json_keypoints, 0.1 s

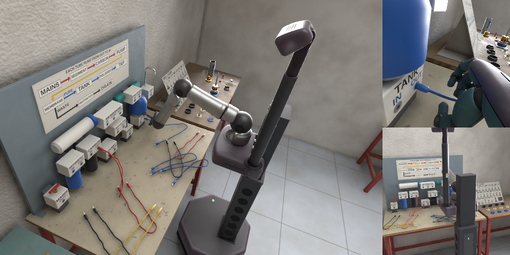R 665 -188 77, 50 -25 -83, 5 -95 31, 17, tips 17 25 106, 17 70 107, 6 43 74, -10 41 64, -22 40 58. Base. Camera 40 1081 1161, 20 -76 -62, -92 -36 14
{"arm": {"points": [605.3, -158.1, 177.2, 664.4, -170.1, 71.8, 666.2, -205.0, 83.2], "thumb": [17.3, 24.8, 106.3], "index": [17.0, 69.9, 107.3], "middle": [5.7, 43.1, 74.0], "ring": [-10.3, 40.9, 64.3], "little": [-21.7, 39.8, 58.1]}, "base": [0.0, 0.0, 0.000]}

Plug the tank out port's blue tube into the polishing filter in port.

{"arm": {"points": [556.9, -157.5, 190.6, 613.3, -143.0, 84.2, 625.6, -175.7, 92.3], "thumb": [17.3, 25.0, 106.2], "index": [17.0, 68.8, 107.4], "middle": [5.7, 43.1, 74.1], "ring": [-10.3, 40.9, 66.1], "little": [-21.5, 39.9, 58.5]}, "base": [-0.2, 0.0, 0.000]}
